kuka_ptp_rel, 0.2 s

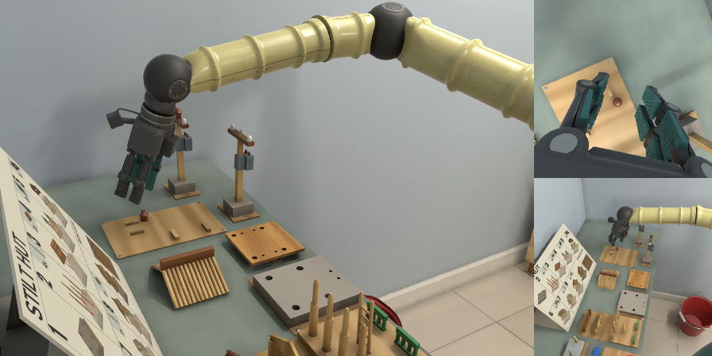R joints 107 33 71 85 90 67 -134, 934 -143 80, 35 3 -94, 10 -100 1, 50. Torso joints 505. Camera 436 654 519, 25 -87 -42, -96 -29 2

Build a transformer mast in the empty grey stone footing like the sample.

PTP_REL {A1 -0.36, A2 -0.05, A3 -0.23, A4 0.05, A5 -0.27, A6 -0.41, A7 0.16}
GRIP(34.5)
